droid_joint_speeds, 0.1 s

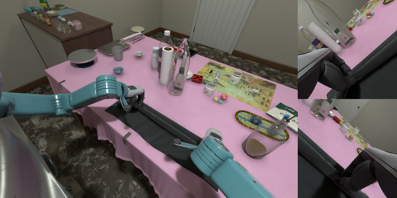R joints 97 58 -96 124 34 -67 79, 556 -223 48, 14 0 -99, 99 2 14, 0, tips 15 34 124, 17 47 124, 4 44 124. L joints 52 21 -45 120 9 -100 50, 553 105 49, 13 0 -99, -99 -2 -13, 0, tips 17 -36 123, 20 -50 124, 5 -46 125. Torso joints 168. Camera 226 -220 541, 55 45 -70, 64 -77 2

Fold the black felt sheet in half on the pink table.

[-0.25, 0.10, -0.07, 0.29, -0.47, -0.13, 0.30, 1.00, 0.000, 0.000, 0.000, 0.000, 0.000, 0.000, 0.000, 0.000, 0.000, -0.27, 0.11, -0.13, 0.24, -0.24, 0.10, 0.11, 1.00, 0.000, 0.000, 0.000, 0.000, 0.000, 0.000, 0.000, 0.000, 0.000, 0.001]
